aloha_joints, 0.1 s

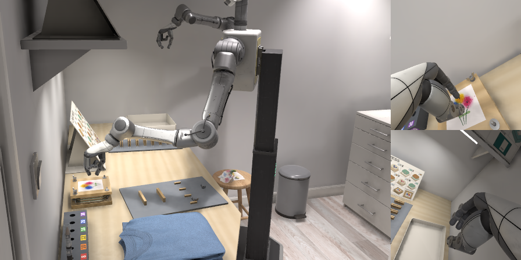R joints 52 95 -30 131 84 -71 46, 548 -365 553, 0 -1 -100, 99 17 0, 22, tips 15 32 134, 26 70 136, 7 70 135, -11 43 71. L joints 2 35 -2 91 5 -59 46, 568 582 109, 9 7 -99, -81 -58 -12, 5, tips 16 -35 134, 17 -66 135, 7 -46 78, -11 -43 71. Torso joints 904. Base. Camera -171 1937 772, 21 -93 -30, -97 -23 2
[0.040, 0.614, -0.027, 1.591, 0.092, -1.033, 0.806, 0.04, 0.016, -0.035, 0.134, 0.017, -0.066, 0.135, 0.007, -0.046, 0.078, -0.011, -0.043, 0.071, 0.901, 1.664, -0.530, 2.283, 1.459, -1.244, 0.804, 0.21, 0.015, 0.032, 0.134, 0.026, 0.070, 0.136, 0.007, 0.070, 0.135, -0.011, 0.043, 0.071, 0.904, 0.000, 0.000, 0.000]

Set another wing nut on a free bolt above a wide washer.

[-0.097, 0.721, -0.038, 1.710, 0.303, -0.932, 0.634, 0.04, 0.016, -0.035, 0.134, 0.017, -0.067, 0.135, 0.007, -0.046, 0.079, -0.011, -0.043, 0.071, 0.902, 1.660, -0.532, 2.280, 1.456, -1.246, 0.804, 0.21, 0.015, 0.031, 0.135, 0.026, 0.070, 0.136, 0.007, 0.070, 0.135, -0.011, 0.043, 0.072, 0.904, 0.000, 0.000, 0.000]
